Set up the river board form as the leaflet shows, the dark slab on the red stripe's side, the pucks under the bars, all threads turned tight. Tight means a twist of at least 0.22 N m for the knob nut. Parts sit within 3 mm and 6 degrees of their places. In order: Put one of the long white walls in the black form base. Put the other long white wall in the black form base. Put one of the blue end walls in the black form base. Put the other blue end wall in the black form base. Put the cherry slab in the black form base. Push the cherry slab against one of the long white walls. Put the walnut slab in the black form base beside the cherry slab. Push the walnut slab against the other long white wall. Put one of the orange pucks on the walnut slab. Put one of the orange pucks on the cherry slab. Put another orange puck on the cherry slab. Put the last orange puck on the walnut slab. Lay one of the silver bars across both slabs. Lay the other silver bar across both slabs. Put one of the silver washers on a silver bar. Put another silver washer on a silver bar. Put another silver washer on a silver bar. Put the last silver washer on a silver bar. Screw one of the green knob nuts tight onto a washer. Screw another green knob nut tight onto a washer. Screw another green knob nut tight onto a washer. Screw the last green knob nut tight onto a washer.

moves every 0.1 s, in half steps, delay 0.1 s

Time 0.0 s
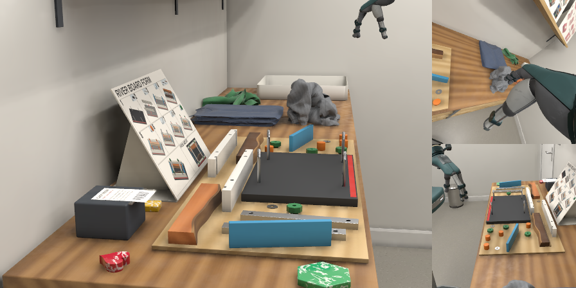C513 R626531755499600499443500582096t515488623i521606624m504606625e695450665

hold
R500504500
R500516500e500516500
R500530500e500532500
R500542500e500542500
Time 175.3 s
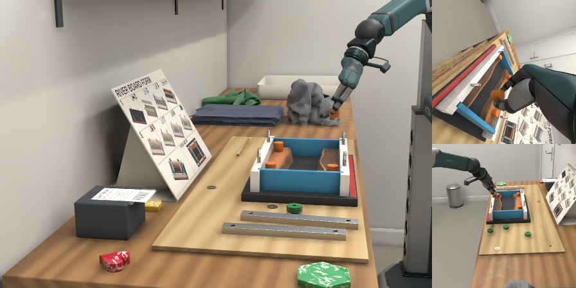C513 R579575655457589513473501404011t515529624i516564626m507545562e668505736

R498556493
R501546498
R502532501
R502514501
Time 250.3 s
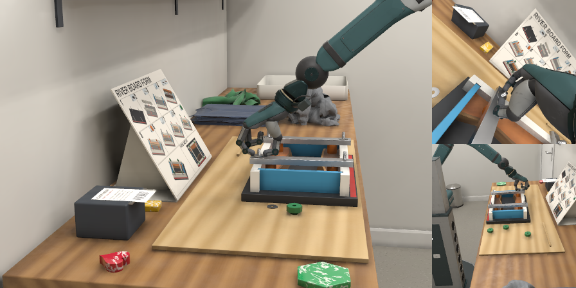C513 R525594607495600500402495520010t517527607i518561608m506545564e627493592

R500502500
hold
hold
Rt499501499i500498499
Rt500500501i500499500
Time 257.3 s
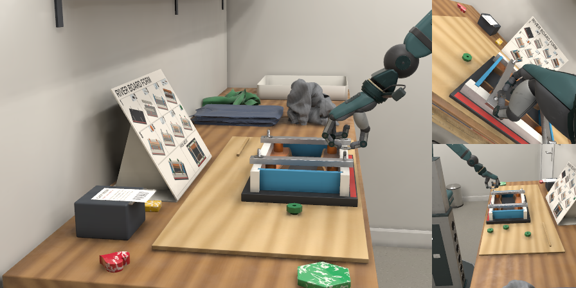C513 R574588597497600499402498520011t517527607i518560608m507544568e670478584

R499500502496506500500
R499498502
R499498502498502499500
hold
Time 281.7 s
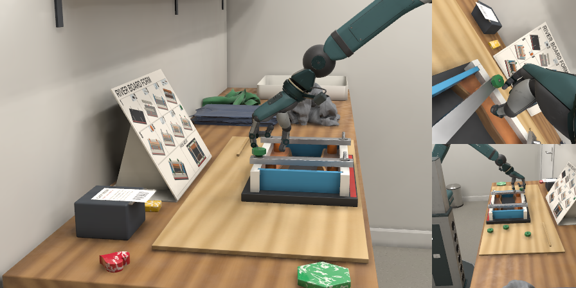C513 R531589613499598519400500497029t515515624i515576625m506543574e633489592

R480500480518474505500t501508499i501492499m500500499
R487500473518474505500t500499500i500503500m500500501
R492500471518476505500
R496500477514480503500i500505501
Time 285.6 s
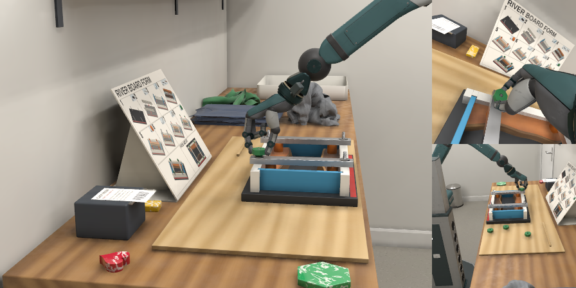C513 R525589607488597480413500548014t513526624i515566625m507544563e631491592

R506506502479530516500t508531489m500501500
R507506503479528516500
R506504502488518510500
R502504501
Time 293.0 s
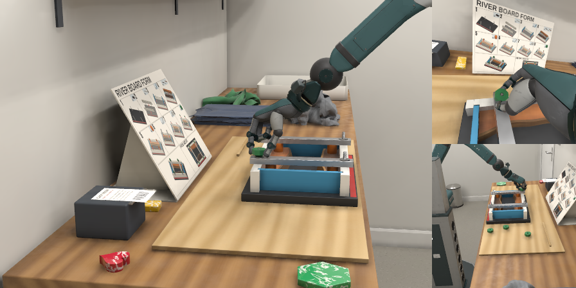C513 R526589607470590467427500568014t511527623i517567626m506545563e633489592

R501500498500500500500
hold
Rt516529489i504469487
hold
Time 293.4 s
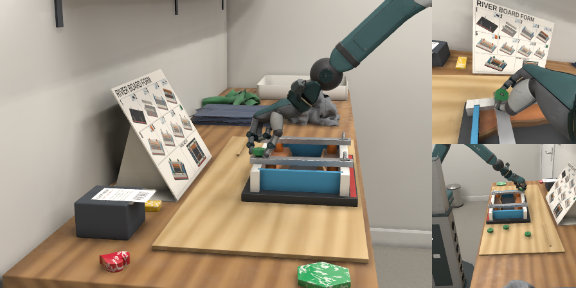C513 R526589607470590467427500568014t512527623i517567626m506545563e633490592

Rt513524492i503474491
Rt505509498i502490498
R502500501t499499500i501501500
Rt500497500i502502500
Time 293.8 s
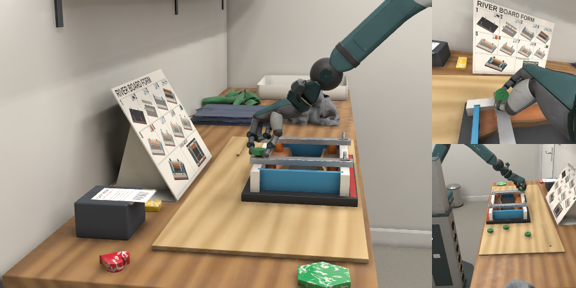C513 R525589606470590467426500568014t512527623i515568626m506545563e633489592

Rt500495500i501504500
Rt502490500i501507499m500499505
Rt503493500i500507499m500498507
Rt502496501i499503500m500498507
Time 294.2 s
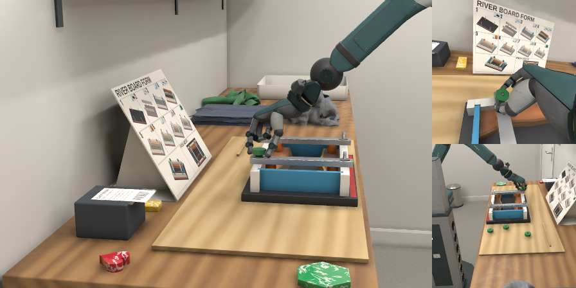C513 R526589606470590467427500568022t512522623i516573626m506544564e633489592

R501500503t502499501i499500500m500500506
R500500504506494496500m500501504
R499498504514486492500m500501503
R496498499522474487500
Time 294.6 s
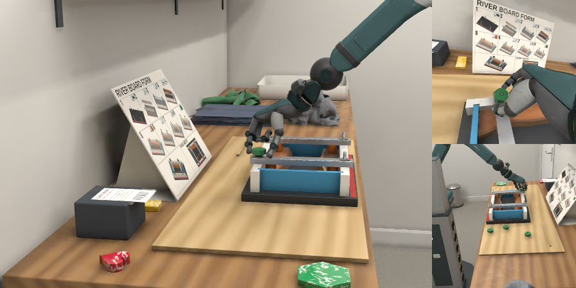C513 R526589607471590468426500567027t515517624i515576625m506543572e633490592

R495498496528464483500t500501500
R496498494531458480500m500500501
R496498494532454482500
R496498494534452485500
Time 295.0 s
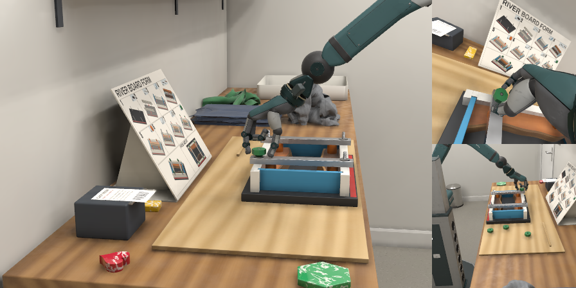C513 R526589607489598482411499546027t515518624i515576625m506543574e631491592

R497498492534450489500
R498500493534452494500
R500500494531456497500
R500500494528460500500
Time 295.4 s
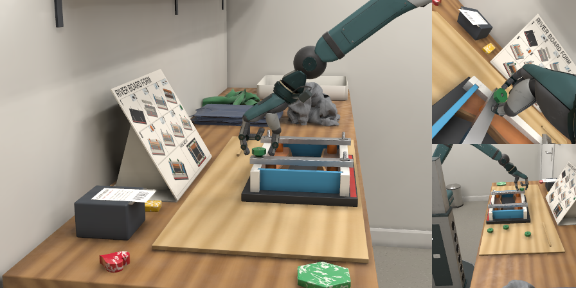C513 R525589607500600506401499511027t515518625i515576625m506543574e629491591

R500500494525466501500
R502502494521472502500
R501500496519476501500
R501500498511486500500
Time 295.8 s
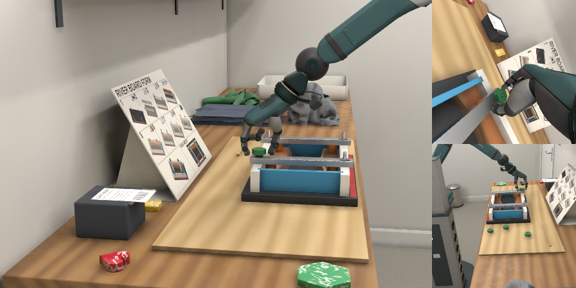C513 R525589607495597524401499485027t515518625i515576625m506543574e630491590

R501500498
R501500498500500500500
hold
R500500500t500505500i500495500
hold
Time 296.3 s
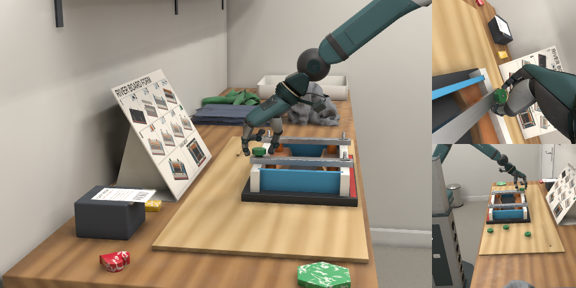C513 R526589606494596529402500478027t515518625i515576625m506543574e630491590

Rt500505500i500495500
Rt500505500i500495500
Rt500504500i500495500
Rt500504500i500495500
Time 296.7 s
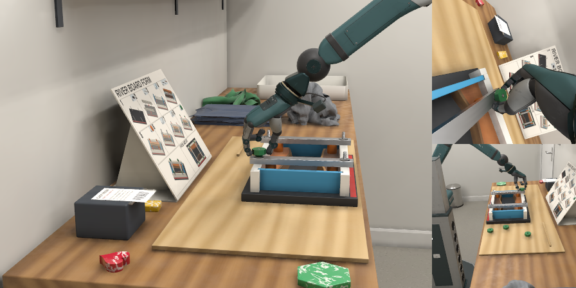C513 R525589606494596529402500479018t515523625i516570625m506543574e630491590

Rt500503499i500496499
Rt501515496i502485496m500500498
Rt503526491i504474491m500500497
Rt503530489i504470488m500500497
Rt503530489i504470488m500500497
R500498500490512498500m500500497
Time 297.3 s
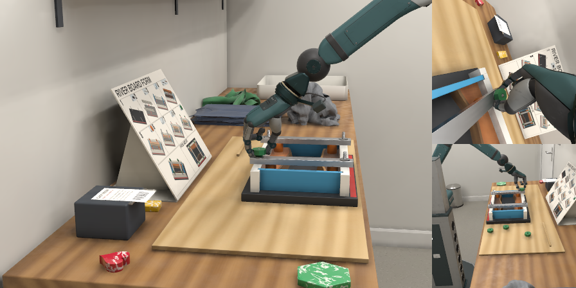C513 R525589607494596529402500479013t516527624i526566626m506543571e630491590

R499498502480526497500t503530488m500500497
R496496509475532497500t507530489m500500497
R498494512475536499500
R499496513474536501500t511531489i503472489m500500497
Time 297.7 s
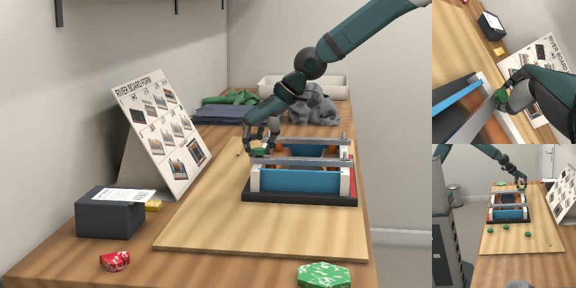C513 R525590606500599515400500496013t510527624i517566625m506543568e629491590

R501496513475538503500
R501496513474538505500t515531488m500500497
R502498507476534506500i496472487m500501498
R500498504486522503500
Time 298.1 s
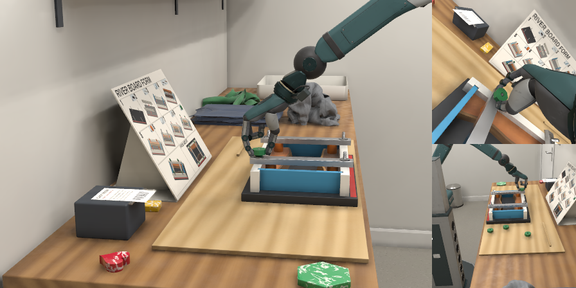C513 R526589607499600497403500523011t509528624i527564625m506543565e629491591

Rt517530488i496471486m500501499
Rt519531488i503472488m500501499
Rt520532488i505474490
R502498501500500500500
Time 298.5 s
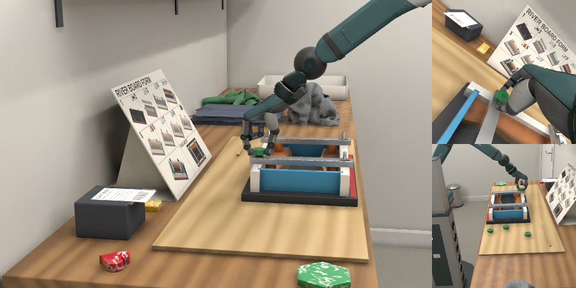C513 R525589606497600493404500529014t508526624i515566625m506545563e629491591

Ri503473489
Ri499471487
R498498493t516531487i497470486
hold
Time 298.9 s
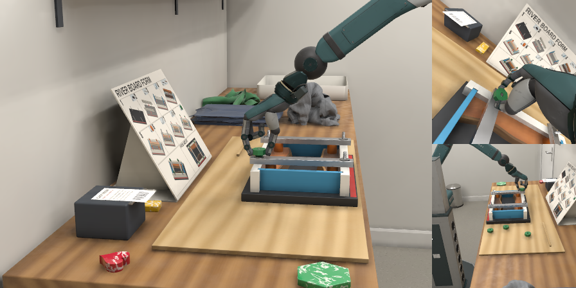C513 R525589606498600493404500529014t511527624i518566625m506545563e629491591

R500500500t519532487i505473490
hold
R500498500t514530489i503476491
Rt507513497i498486496
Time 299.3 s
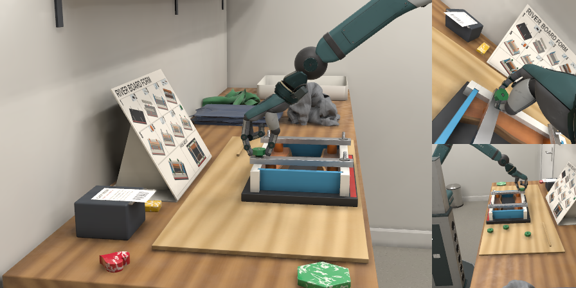C513 R526589607498600493404500528014t513527624i521566626m506545563e629491591

Rt498499500i496500500
Rt500497500i498502500
R500500500t501495500i499504500
Rt503491500i499509500m500499504
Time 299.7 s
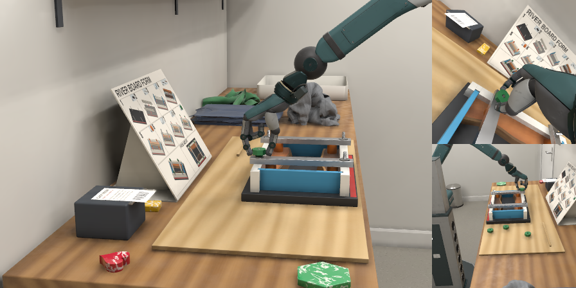C513 R525589606497600492404500528018t510524624i516569626m506545563e629491591

Rt504492500m500498507
R499500502t503496500i499504499m500498508
Rt502500500m500500506
R503484503500502500500m500500504
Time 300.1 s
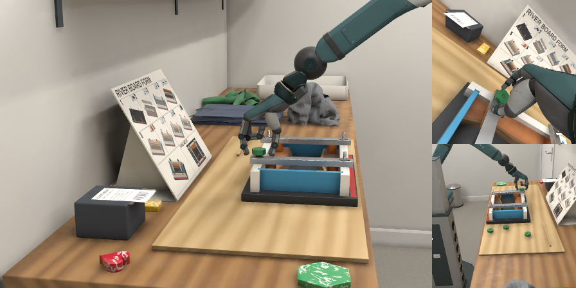C513 R525589606497600493404500529028t514516624i515576625m506543570e629491591

R505462504m500501503
R512444490500496500500i500500501m500500502
R524434466503490499500
R540446440504484500500
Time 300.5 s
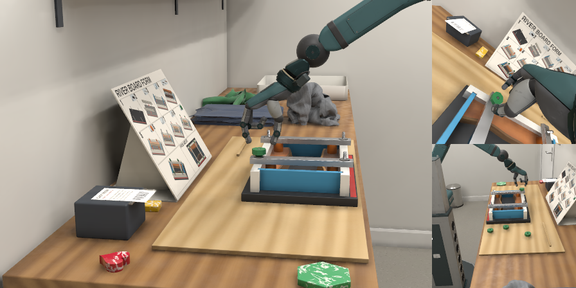C513 R527580605498600493404500527027t514517624i515576625m506544574e633489590

R552470419505478498500
R555490412505476498500
R553498413505476498500
R548504420505476498500
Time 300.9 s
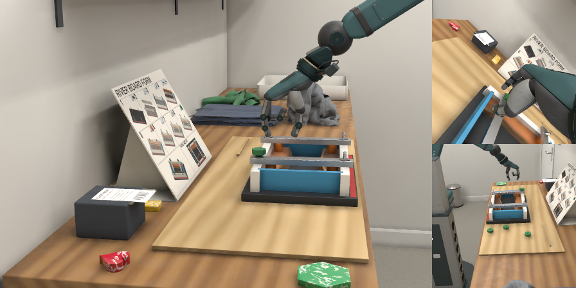C513 R538575589499600497401499512027t514517624i515576626m506543574e645483585

R542508428504478500500
R533518442503484499500
R525530458501488498500
R511524476
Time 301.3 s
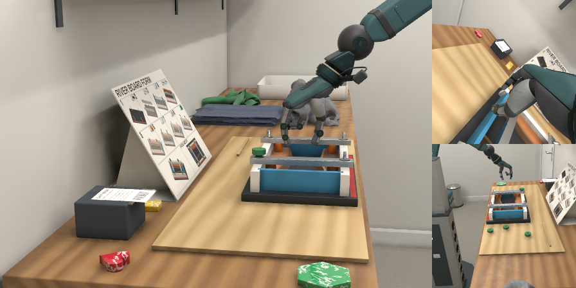C513 R546577576500600500400500498027t514517624i515576626m506543574e652481582

R504512489
hold
hold
hold
B497500500
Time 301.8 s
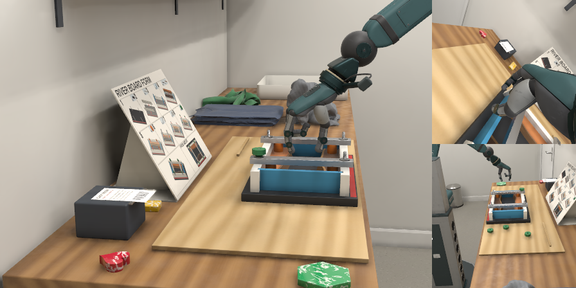C513 R548580574500600500400500496027t514517624i515576626m506543574e651481582

B491500500
B482500500
B473500500
B465500500
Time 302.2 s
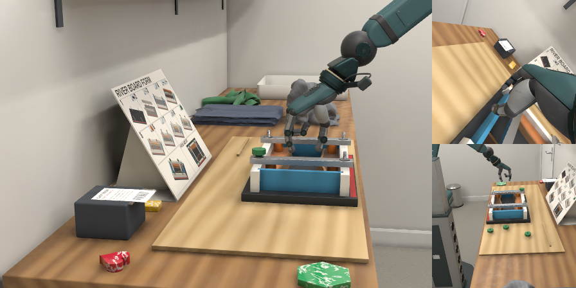C513 R548580577500600500400500496027t514517624i515576626m506543574e652481585

B458500500
B451500499
B445500499
B440500499
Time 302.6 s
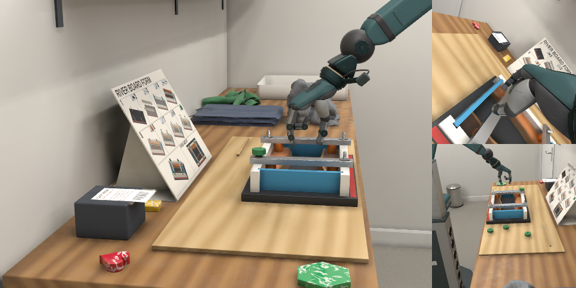C513 R551580595500600500400500496027t514517624i515576626m506543574e655481603

B435500499
B432500499
B430500499
B429500499
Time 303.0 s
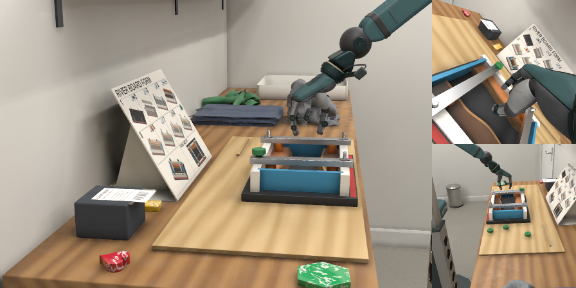C513 R557580622500600500400500496027t514517624i515576626m506543574e661481630

B430500499
B431500500
B433500500
B436500499
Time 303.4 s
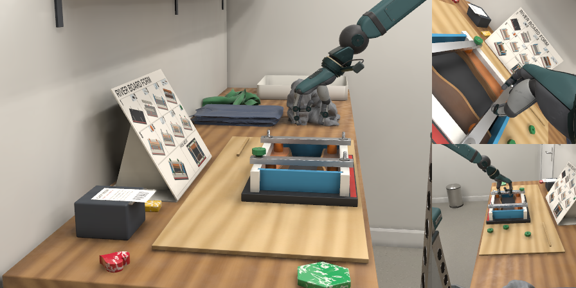C513 R563580653500600500400500497027t514517624i515576626m506543574e666481660

B441500499
B446500499
B452500500
B459500500
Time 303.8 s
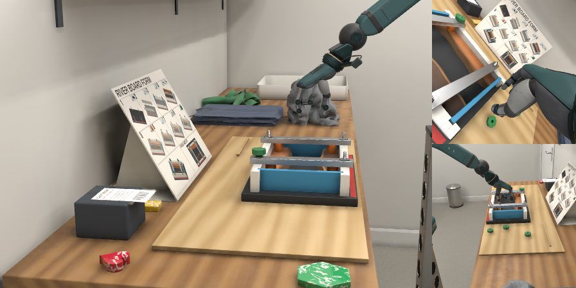C513 R568580678500600500400500497027t514517624i515576626m506543574e671481685

B467500500
B475500500
B483500500
B492500500
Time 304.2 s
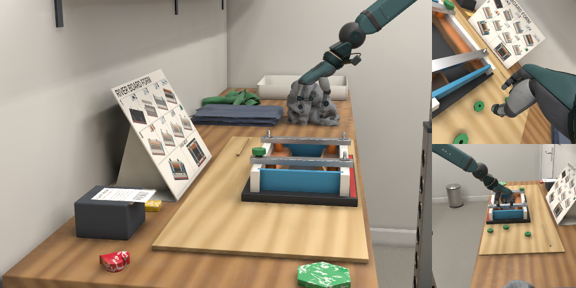C513 R571580693500600500400500497027t514517624i515576626m506543574e674481700

hold
R499500497
hold
hold
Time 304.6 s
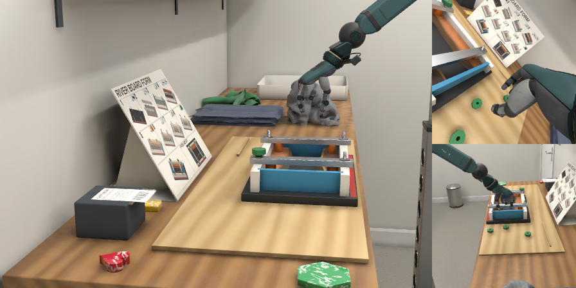C513 R571580695500600500400500497027t514517624i515576626m506543574e675481702

hold
R499518497t501499501i500501500
R500536496
R501554492500498500500t501499500
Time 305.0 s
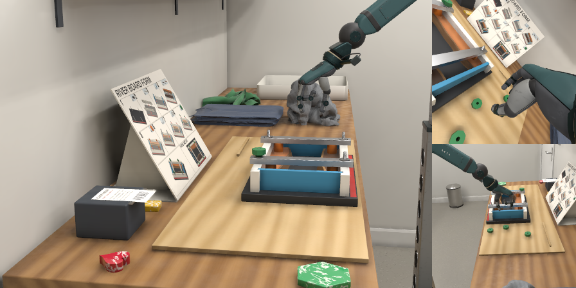C513 R571581695500600500400500497027t514517624i515576626m506543574e674481702

R502562490
R501562492500498500500
R501556492500498500500
R501548492500498500500
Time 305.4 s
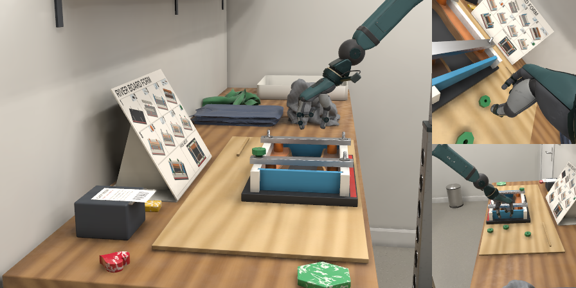C513 R571594693500600500400500496029t515516624i515577626m506543574e667484701

R500538494
R500522496
hold
hold
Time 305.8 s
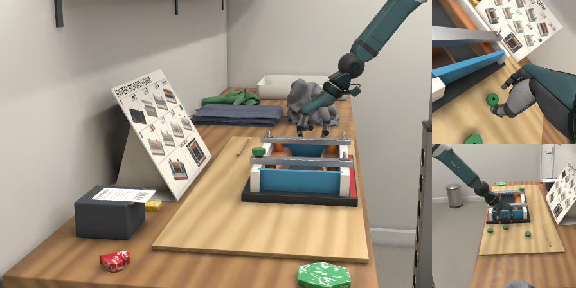C513 R571602692500600500400500495029t515516624i515577626m506543574e661486701

hold
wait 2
R501500503
hold
hold
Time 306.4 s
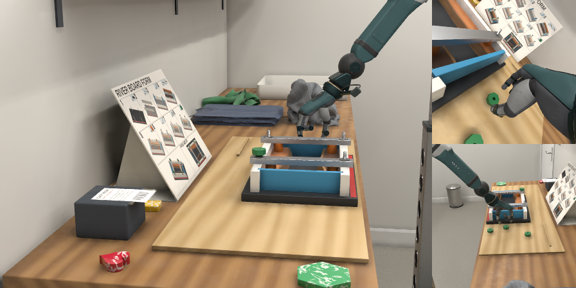C513 R571602692500600500400500495029t515516624i515577626m506543574e661486701

hold
R498520499
R498540499500498500500
R498542499
R500532500
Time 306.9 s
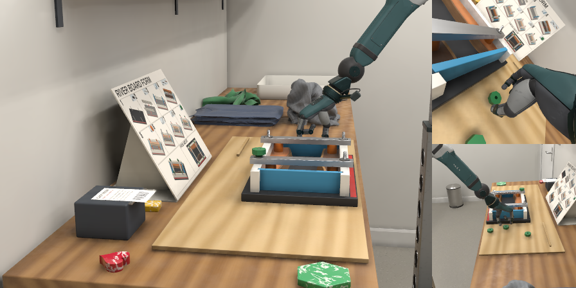C513 R571606692500600500400500494029t515516624i515577626m506543574e658488701

R502516501500500500500
hold
hold
Rt500505500i500494499
hold
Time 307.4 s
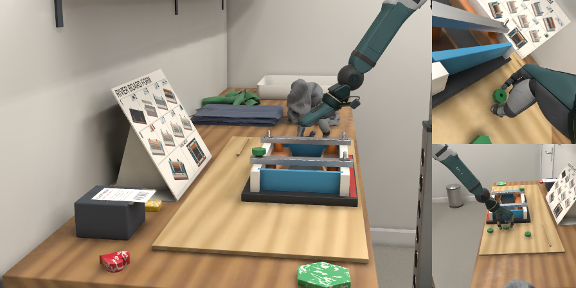C513 R571610692500600500400500494029t515516624i515577626m506543574e655489700

Rt500505500i500494500
Rt500504500i500496500
Rt500504500i500496500
Ri500495500
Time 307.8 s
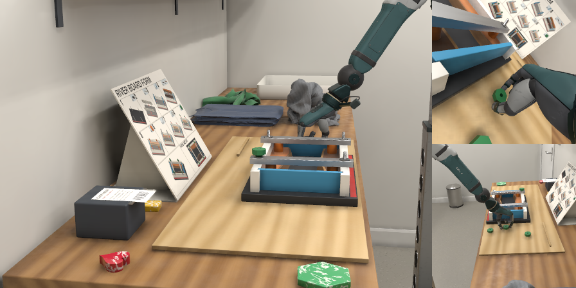C513 R571610692500600500400500494020t515522624i515570625m506543574e655489700

Rt500504500
Rt499500500i500499500
Rt500505499i500496499m500500499
Rt500510498i501491497m500500497
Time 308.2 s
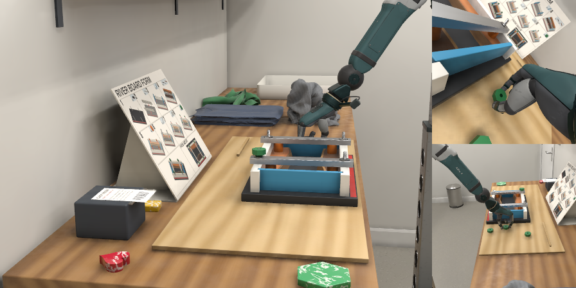C513 R571610692500600500400500494017t515524624i515568626m506543574e655489700

R500498500t501513497i501488497
R500478500m500500497
R500454500t501513497i502488497m500500497
R500428500m500500497
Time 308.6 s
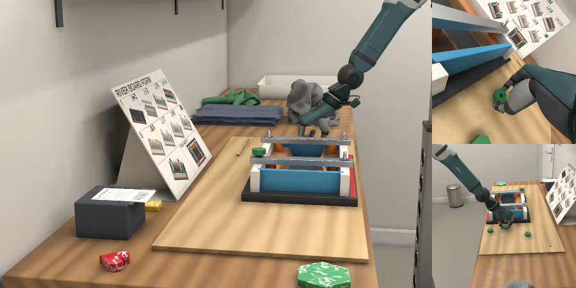C513 R571608692500600500400500494015t515525624i515567625m506543571e656489701

R500410500m500500497
R501398498m500500497
R500398496
R499414487500496500500m500500497
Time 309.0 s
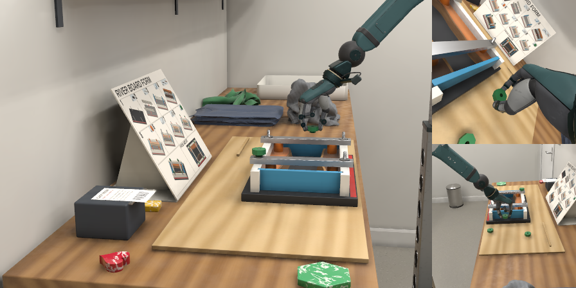C513 R571590692500600500400500494015t515525624i516567625m506544567e669483701

R496430473500494500500
R491450451500490500500
R490466432500486500500m500501498
R487484411500482500500
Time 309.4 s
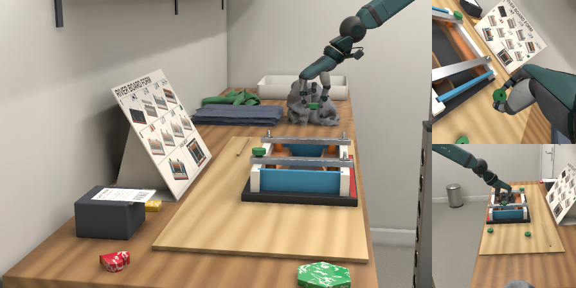C513 R570574686500600500401500489015t515525624i516567625m506544564e676481701

R484494395500478500500
R483500387500478500500
R486500385500478500500
R492500386500480500500
